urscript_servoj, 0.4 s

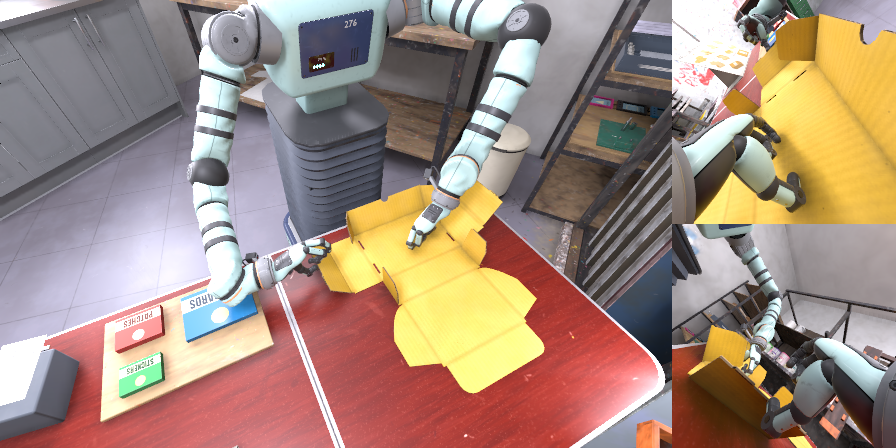R joints 28 33 -6 64 158 -101 -68, 489 -213 67, 11 81 -57, 7 57 82, 31, tips 12 9 91, 13 67 92, 5 37 62. L joints 100 34 -127 88 24 0 74, 499 39 0, 0 1 -100, -35 94 1, 29, tips 11 -11 91, 13 -68 90, 5 -37 62. Torso joints 186. Base. Camera 875 -333 636, -62 24 -75, 41 91 -5
servoj([0.4961, 0.5753, -0.0985, 1.1098, 2.7623, -1.7689, -1.1927]) # right
rq_move(158) # right
set_thumb([0.012, 0.009, 0.091]) # right
set_index([0.013, 0.067, 0.092]) # right
set_middle([0.005, 0.037, 0.062]) # right
servoj([1.7410, 0.5934, -2.2175, 1.5357, 0.4156, -0.0065, 1.2875]) # left
rq_move(162) # left
set_thumb([0.011, -0.011, 0.091]) # left
set_index([0.013, -0.068, 0.090]) # left
set_middle([0.005, -0.037, 0.062]) # left
set_torso([0.186])
set_base([0.000, 0.000, 0.0000])

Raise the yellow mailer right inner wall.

servoj([0.4953, 0.5938, -0.0723, 1.1588, 2.5728, -1.7485, -1.1174]) # right
rq_move(155) # right
set_thumb([0.014, 0.008, 0.091]) # right
set_index([0.013, 0.067, 0.091]) # right
servoj([1.7061, 0.5901, -2.1985, 1.5108, 0.4020, 0.0027, 1.2742]) # left
rq_move(155) # left
set_thumb([0.016, -0.011, 0.091]) # left
set_index([0.012, -0.072, 0.093]) # left
set_middle([0.005, -0.037, 0.063]) # left
set_torso([0.184])
set_base([0.000, 0.000, 0.0004])
